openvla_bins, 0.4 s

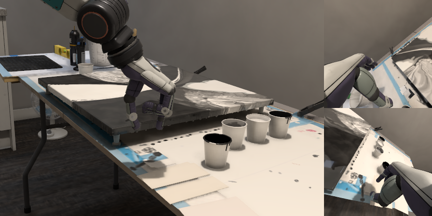R -26 29 768, -12 95 28, 95 4 30, 15, tips 15 24 122, 15 71 123, 6 37 87, -9 32 78, -18 32 70. L -178 -368 1378, -4 95 30, -84 13 -53, 93, tips 15 10 122, 21 -103 119, 4 -105 123, -13 -106 119, -28 -102 98. Camera 349, 4 -95 -30

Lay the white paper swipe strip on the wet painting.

127 157 137 128 128 128 40 128 128 128 128 128 128 128 128 128 128 128 128 128 128 128 128 128 128 128 128 128 255 128 128 128 128 128 128 128 128 128 128 128 128 128 128 128
